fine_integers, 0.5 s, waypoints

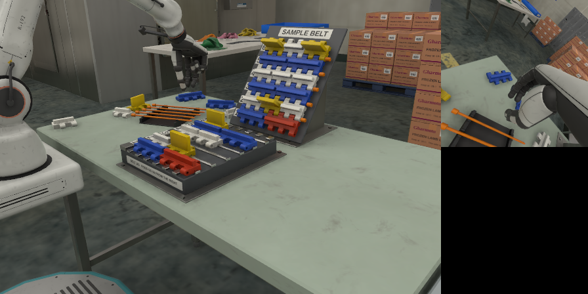R 719 106 98, 0 0 -100, 93 36 0, 29, tips 21 41 177, 34 91 178, 9 92 177, -14 57 94, -30 55 85. Base. Camera -164 -1003 402, 64 68 -37, 72 -69 -3
71876,10585,9788,-17806,-25874,-59,2943,2126,4087,17655,3353,9131,17807,912,9188,17747,-1394,5683,9370,-3042,5521,8471,0,0,0

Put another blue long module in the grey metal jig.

80426,3191,6805,-16456,-26802,-85,2959,2133,4128,17646,3352,9170,17794,910,9192,17743,-1400,5690,9353,-3011,5522,8470,-3,-16,-1
